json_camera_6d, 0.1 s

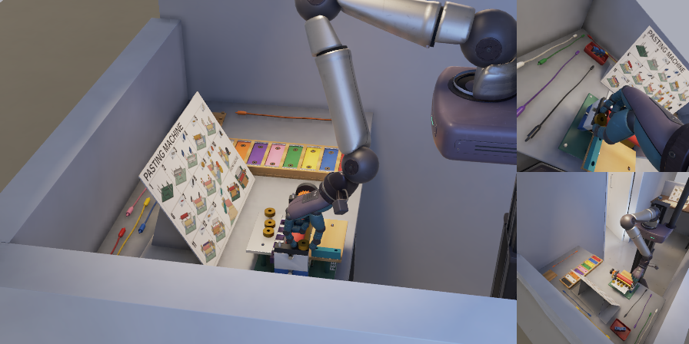R 99 157 1645, 2 84 54, -98 -9 18, 14, tips 17 26 124, 15 68 125, 6 43 74, -10 41 66, -22 39 59. Base. Camera 1156, -3 -84 -54
{"arm": {"position": [0.099, 0.157, 1.645], "rotation": [-0.201, 0.538, -0.819, -0.979, -0.089, 0.181], "gripper": 0.014, "thumb": [0.017, 0.026, 0.124], "index": [0.015, 0.068, 0.125], "middle": [0.006, 0.043, 0.074], "ring": [-0.010, 0.041, 0.066], "little": [-0.022, 0.039, 0.059]}, "base": [0.000, 0.000, 0.000]}

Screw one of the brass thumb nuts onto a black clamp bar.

{"arm": {"position": [0.100, 0.155, 1.646], "rotation": [-0.200, 0.536, -0.820, -0.979, -0.088, 0.181], "gripper": 0.015, "thumb": [0.016, 0.026, 0.125], "index": [0.015, 0.068, 0.125], "middle": [0.006, 0.043, 0.075], "ring": [-0.010, 0.041, 0.066], "little": [-0.021, 0.039, 0.059]}, "base": [0.000, 0.000, 0.000]}
